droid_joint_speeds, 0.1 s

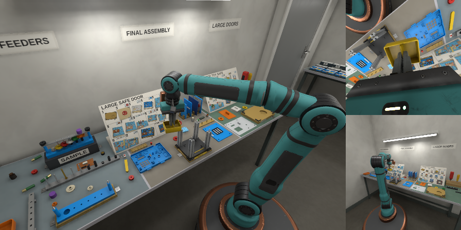R joints -19 -13 106 0 87 51, 495 149 239, 0 0 -100, 53 85 0, 3. Base. Camera 13 672 771, 56 -61 -56, -73 -68 1

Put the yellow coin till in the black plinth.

[0.47, -0.25, 0.23, 0.04, 0.02, -1.01, 1.00, 0.000, 0.000, 0.00]
